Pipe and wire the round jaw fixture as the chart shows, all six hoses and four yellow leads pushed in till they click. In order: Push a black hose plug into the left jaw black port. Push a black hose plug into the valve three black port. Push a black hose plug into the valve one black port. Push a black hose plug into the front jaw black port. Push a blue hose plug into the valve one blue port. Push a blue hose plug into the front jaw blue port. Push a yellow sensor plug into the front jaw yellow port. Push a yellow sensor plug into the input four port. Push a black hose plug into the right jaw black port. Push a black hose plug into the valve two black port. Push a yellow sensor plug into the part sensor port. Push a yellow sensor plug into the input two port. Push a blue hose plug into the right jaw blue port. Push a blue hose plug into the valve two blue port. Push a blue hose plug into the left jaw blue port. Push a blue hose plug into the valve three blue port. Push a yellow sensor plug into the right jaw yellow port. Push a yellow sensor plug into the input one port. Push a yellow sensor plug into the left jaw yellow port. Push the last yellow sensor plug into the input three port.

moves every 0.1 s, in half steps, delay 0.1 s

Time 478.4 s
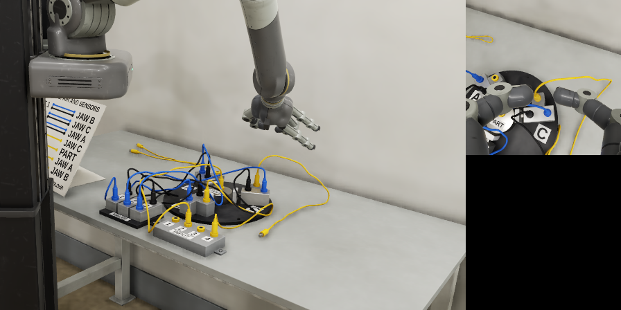C517 R533595635507570571597513478023t500476658i530625657m500522660r470624657e492466540

R512488466459508509500e467404632
R510496459459510507500e467428626
R509504456459510507500e469448620
R507510456459512509500e473466615
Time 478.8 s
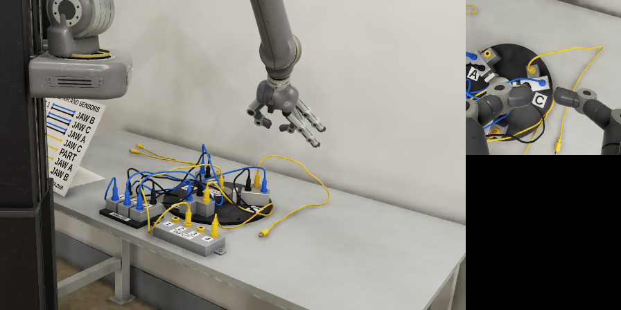C517 R535594626506588548594511467022t500476658i530625657m500522660r470624657e485450565

R503516454456514510500e476480612
R496526452454516511500e482496612
R489536447454520511500e489512612
R480548449453522513500e497528613
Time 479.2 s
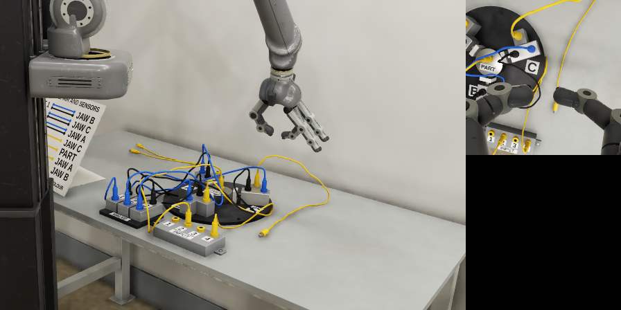C517 R535598616502598518588507453022t500476658i530625657m500522660r470624657e482448587

R470560452454524516500
R471560460462522512500
R479552469471516509500
R486536480483508507500
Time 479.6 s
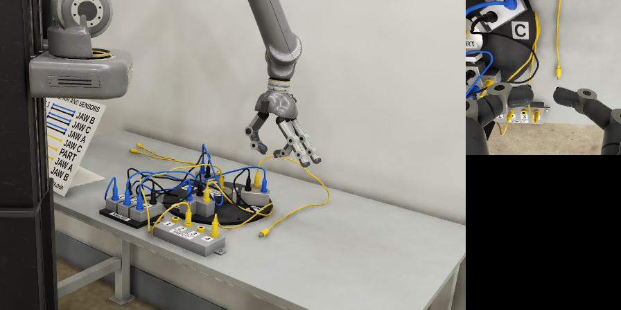C517 R529610606493599491578499437022t500476658i530625657m500522660r470624657e483458606

R493518489
R497506497496500501500
hold
hold
